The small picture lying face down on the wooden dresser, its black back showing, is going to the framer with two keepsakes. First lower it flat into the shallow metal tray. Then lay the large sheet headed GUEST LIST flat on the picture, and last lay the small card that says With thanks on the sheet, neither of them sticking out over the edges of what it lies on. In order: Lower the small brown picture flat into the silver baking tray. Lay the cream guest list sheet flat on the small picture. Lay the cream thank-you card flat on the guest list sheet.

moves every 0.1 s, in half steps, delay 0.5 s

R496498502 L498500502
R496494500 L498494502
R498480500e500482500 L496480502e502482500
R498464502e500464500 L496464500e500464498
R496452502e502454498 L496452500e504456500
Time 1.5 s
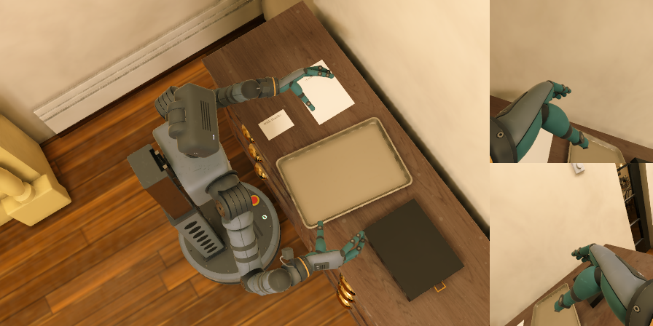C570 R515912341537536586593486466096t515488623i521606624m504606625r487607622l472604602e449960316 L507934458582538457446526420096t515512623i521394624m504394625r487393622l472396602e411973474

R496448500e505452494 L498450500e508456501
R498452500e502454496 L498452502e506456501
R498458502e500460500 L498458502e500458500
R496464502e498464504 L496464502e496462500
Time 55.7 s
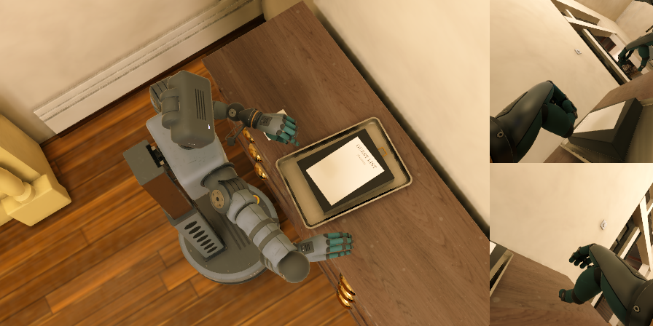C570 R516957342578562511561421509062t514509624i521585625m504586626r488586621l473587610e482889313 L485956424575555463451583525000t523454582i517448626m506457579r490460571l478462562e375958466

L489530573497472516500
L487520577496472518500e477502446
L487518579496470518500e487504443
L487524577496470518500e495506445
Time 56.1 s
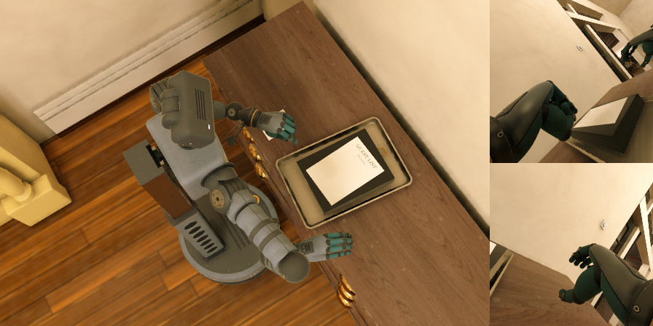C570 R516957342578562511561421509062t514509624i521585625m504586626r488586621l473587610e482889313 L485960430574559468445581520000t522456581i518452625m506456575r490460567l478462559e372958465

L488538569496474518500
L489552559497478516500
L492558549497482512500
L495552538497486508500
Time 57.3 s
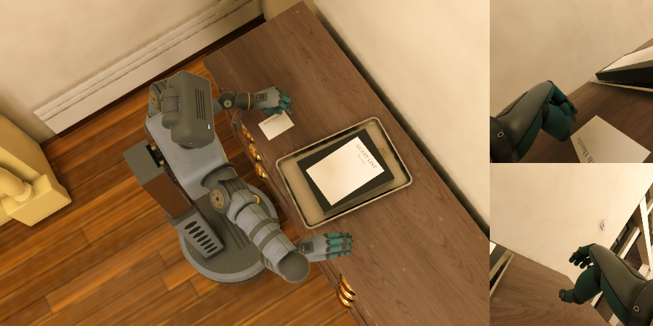C570 R516957342578562511561421509062t514509624i521585625m504586626r488586621l473587610e482889313 L480981464564576493424563487000t521456581i518452625m506456575r490460567l478462559e368959447

L498532500e497496528
L498532500e499496528
L496526500e498496524
L490518495e493494515
L481510490e483492507
L467508483e472488499
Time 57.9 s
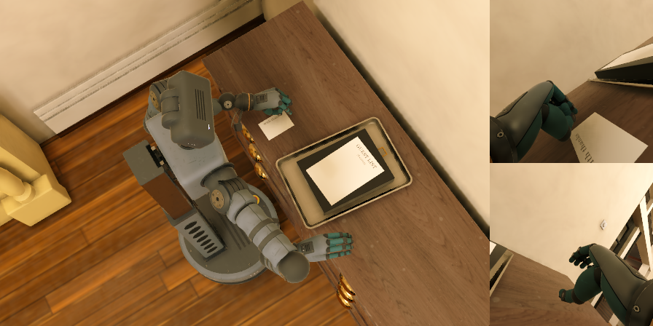C570 R516957342578562511561421509062t514509624i521585625m504586626r488586621l473587610e482889313 L480985464564576493424563487000t521456581i518452625m506456575r490460567l478462559e367959452

L452506472i500504499e458478498
L439506464i500505498e447468503
L435504462i500506498e447464511
L439504466i500505498e452464516
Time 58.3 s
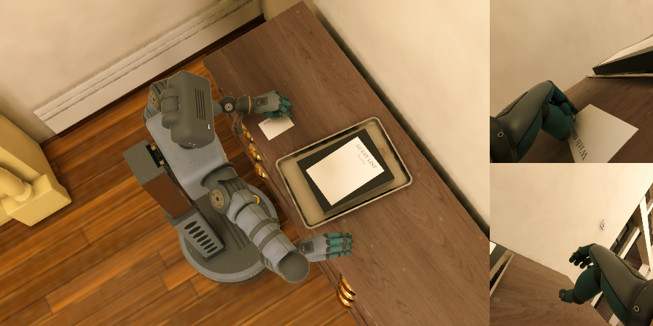C570 R516957342578562511561421509062t514509624i521585625m504586626r488586621l473587610e482889313 L479989463565576494424564487000t521456581i517450625m506456575r490460567l478462559e365957455

L454502474e465472509
L470496481i501507498e478480502
L483482492500502500500i501507498
L490466501500504496500i501507498
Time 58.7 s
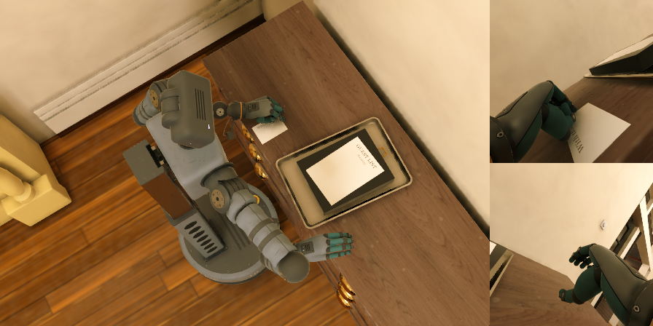C570 R516957342578562511561421509062t514509624i521585625m504586626r488586621l473587610e482889313 L469989458565576494424564487000t521456581i516447626m506456575r490460567l478462559e355951456

L482456504503508486500i500502499
L469450505506512478500i500498501e495440618
L465450507506514474500i500498501e502436607
L467456505504514476500
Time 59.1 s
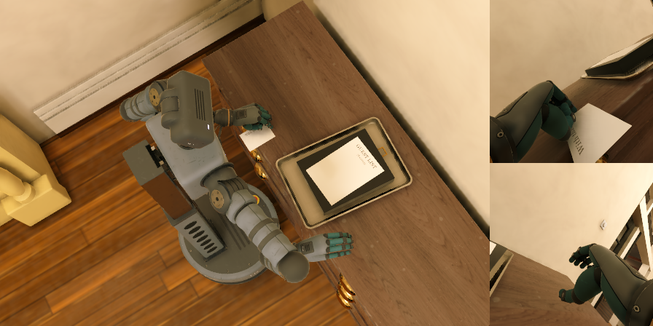C570 R516957342578562511561421509062t514509624i521585625m504586626r488586621l473587610e482889313 L461989453565576494424563487000t521456581i517451625m506456575r490460567l478462559e349946457

L478472500503510484500i499498501
L492488499
hold
Li500499500
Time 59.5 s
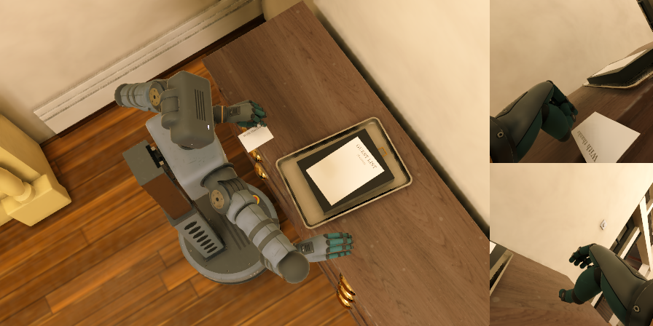C570 R516956342578562511561421509062t514509624i521585625m504586626r488586621l473587610e482889313 L457979453572569492431572494000t521457581i518454624m506456575r490460567l478462559e347935476

hold
Lt499499505i499493502m500500502
Lt498503522i498478505m500497517
Lt496524540i500457504m499480539
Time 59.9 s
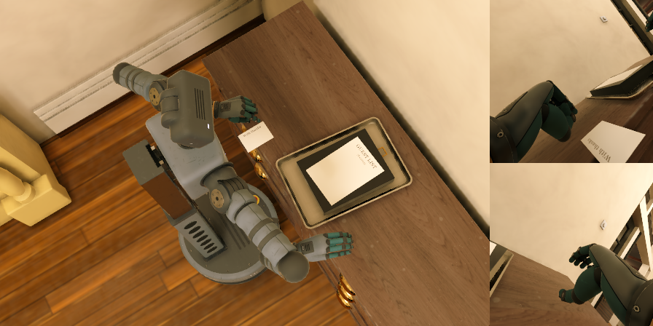C570 R516957342578562511561421509062t514509624i521585625m504586626r488586621l473587610e482889313 L453973454578562489438578500000t521456581i517453624m506456575r490460567l478462559e348931482

Lt495547537i503450499m499456546l501499500
Lt496549521i506466498m500446533
Li504479496m501462513
Lt499515498i504489497m502476500
Lt500506498i503494498
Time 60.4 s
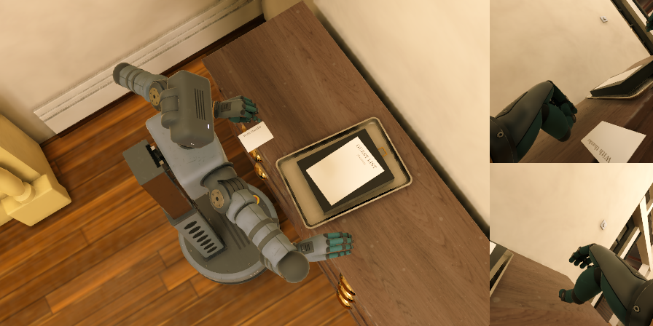C570 R516957342578562511561421509062t514509624i521585625m504586626r488586621l473587610e482889313 L453973454578562489438578499000t520457594i516441627m506456585r490460567l478462559e348931482

hold
Lm500498500
hold
hold
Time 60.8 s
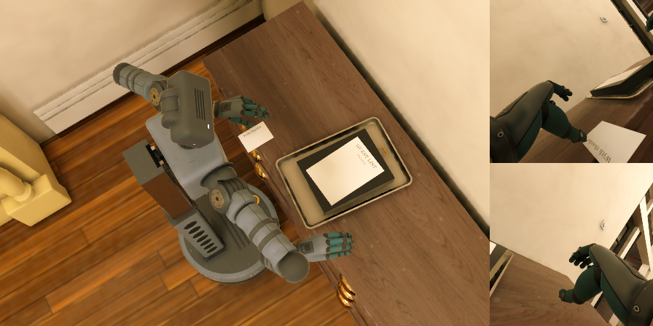C570 R516957342578562511561421509062t514509624i521585625m504586626r488586621l473587610e482889313 L453973454578562489438578499093t515508624i521398625m505402627r490460567l478461559e348931482

L476504498501502494500t500489502i500503500m500506500
L450508494501504488500t500484502i500509500m500511500
L428510492503508484500t500484501i500509500m500512500e503470528
L415512488504510480500t500488500m500512500e507474529
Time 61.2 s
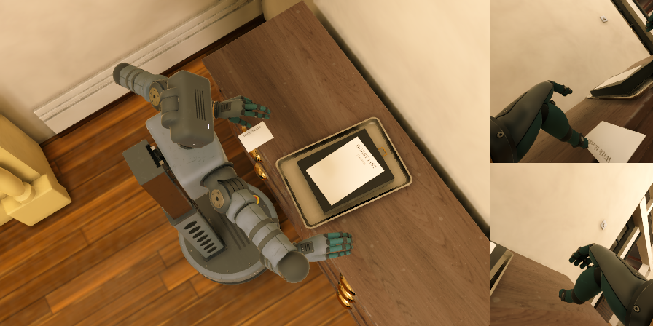C570 R516957342578562511561421509062t514509624i521585625m504586626r488586621l473587610e482889313 L453973454578562489438578499096t515512623i524397625m506394625r490460567l479461559e348931482

L415516488504510480500t500489500i500507499m500512500e510486519
L425520489504510482500t500487500i500510500m500512500e511500509
L449528489503508488500t500486500i500510500m500512500e510514501
L477538492502504496500i500511500m500512500e512526495
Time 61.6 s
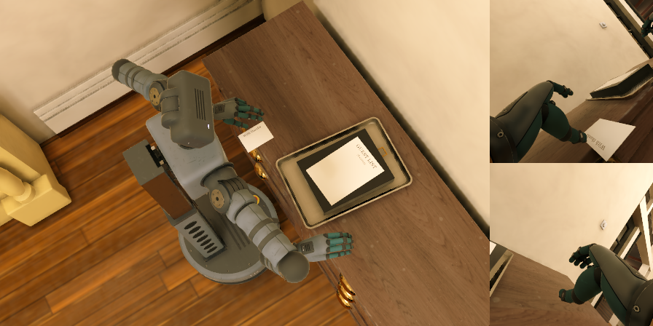C570 R516957342578562511561421509062t514509624i521585625m504586626r488586621l473587610e482889313 L444974452582556487444583502078t515498625i523407626m506404625r490460567l479461559e348926486

L501544494502502502500t500491500i500511500m500512500e517532493
L514546497501500506500t500497500i500512500m500511500e519532494
L514540497501500506500t500498500i500506500m500505500e518526498
L510530497502500504500t500497500i500506500m500504500e518520500
